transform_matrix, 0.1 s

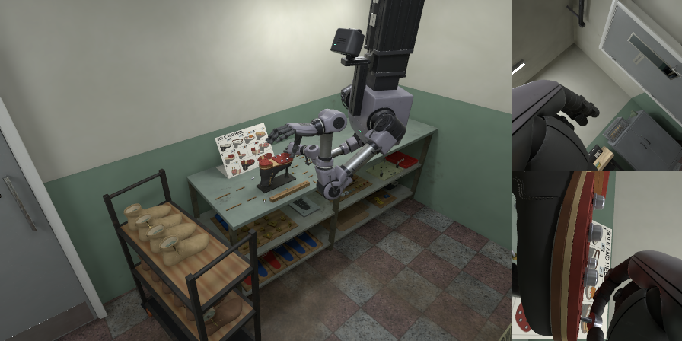R 328 -463 203, 9 -88 -46, 97 -4 25, 3, tips 15 32 108, 22 56 110, 5 44 68, -12 42 60, -27 39 54. L 513 339 673, 63 20 -75, -77 -1 -64, 96, tips 15 12 123, 26 -105 124, 5 -106 125, -16 -106 122, -40 -102 103. Base. Camera 679 1362 1232, -5 -84 -54, -100 9 -3
right matrix: 0.241 0.967 0.088 0.328 0.468 -0.037 -0.883 -0.463 -0.850 0.253 -0.461 0.203; gripper: 0.003; thumb: 0.015 0.032 0.108; index: 0.022 0.056 0.110; middle: 0.005 0.044 0.068; ring: -0.012 0.042 0.060; little: -0.027 0.039 0.054
left matrix: 0.140 -0.767 0.626 0.513 -0.979 -0.012 0.205 0.339 -0.150 -0.641 -0.752 0.673; gripper: 0.096; thumb: 0.015 0.012 0.123; index: 0.026 -0.105 0.124; middle: 0.005 -0.106 0.125; ring: -0.016 -0.106 0.122; little: -0.040 -0.102 0.103
base: 0.000 0.000 0.000

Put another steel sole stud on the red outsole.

right matrix: 0.241 0.967 0.088 0.328 0.466 -0.036 -0.884 -0.463 -0.851 0.254 -0.459 0.202; gripper: 0.000; thumb: 0.016 0.035 0.107; index: 0.022 0.053 0.108; little: -0.028 0.039 0.055
left matrix: 0.140 -0.767 0.626 0.513 -0.979 -0.012 0.204 0.339 -0.150 -0.641 -0.752 0.673
